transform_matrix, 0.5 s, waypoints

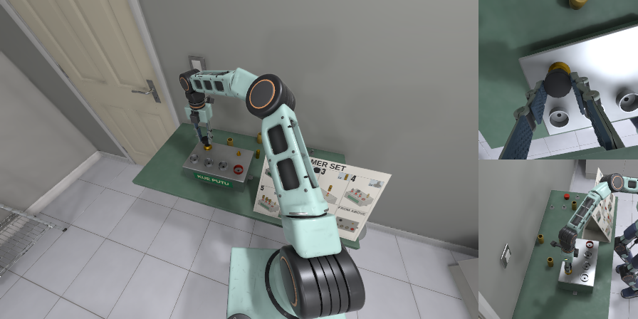R 581 331 167, 0 -1 -100, -26 -97 0, 40. Camera -3 138 704, 65 3 -76, 4 -100 0
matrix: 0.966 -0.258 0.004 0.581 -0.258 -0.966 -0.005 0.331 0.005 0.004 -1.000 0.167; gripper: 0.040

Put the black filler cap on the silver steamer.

matrix: 0.966 -0.260 0.004 0.581 -0.260 -0.966 -0.005 0.327 0.005 0.004 -1.000 0.155; gripper: 0.028
